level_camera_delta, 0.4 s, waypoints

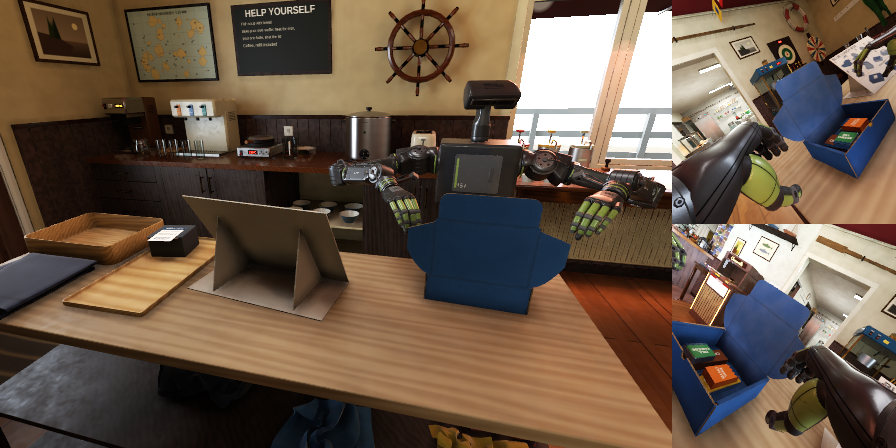R 210 365 916, 18 85 -49, 17 -52 -84, 56, tips 15 11 124, 21 82 126, 4 82 125, -12 83 121, -27 84 109. L 631 351 832, -47 85 -24, 61 51 60, 52, tips 15 -13 124, 21 -80 125, 4 -81 125, -13 -81 121, -27 -83 109. Base. Camera 518, 0 36 93, 100 1 0

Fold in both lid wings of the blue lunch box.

R470491516491530484499t500500500i500500500l500500500 L478508477501469515501t500501500i500500500m500500500r500500500l500500500 B500500500
